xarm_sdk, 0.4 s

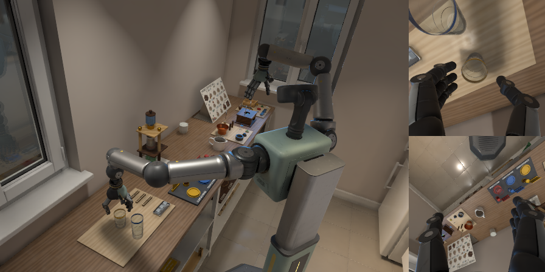R 525 -194 562, 0 0 -100, 0 100 0, 126, tips 0 -75 145, 23 74 147, 0 74 147, -23 74 147. L 410 675 126, 0 0 -100, 1 100 0, 75, tips 0 47 145, 23 -46 147, 0 -46 146, -23 -46 146. Base. Camera -645 906 1198, 72 -47 -52, -50 -86 9
right.set_servo_cartesian([524.6, -193.5, 561.9, -179.9, -0.1, 180.0])
right.set_gripper_position(850)
right.move_thumb(0.0, -75.3, 145.1)
right.move_index(23.0, 73.6, 146.7)
right.move_middle(0.0, 73.6, 146.7)
right.move_ring(-23.0, 73.6, 146.7)
left.set_servo_cartesian([409.9, 675.0, 126.0, 179.8, 0.0, 179.1])
left.set_gripper_position(507)
left.move_thumb(0.0, 47.2, 144.8)
left.move_index(23.0, -46.3, 146.7)
left.move_middle(0.0, -45.7, 146.3)
left.move_ring(-23.0, -45.8, 146.1)
base.move(0.0, 0.0, 0.0)

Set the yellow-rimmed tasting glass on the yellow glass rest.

right.set_servo_cartesian([524.9, -193.2, 561.8, -179.9, -0.2, 180.0])
left.set_servo_cartesian([409.5, 673.6, 123.2, 179.9, -0.1, 179.1])
left.set_gripper_position(512)
left.move_thumb(0.0, 46.9, 144.8)
left.move_index(23.0, -45.5, 145.9)
left.move_middle(0.0, -46.1, 146.3)
left.move_ring(-23.0, -45.6, 146.1)
base.move(0.1, 0.0, 0.0)
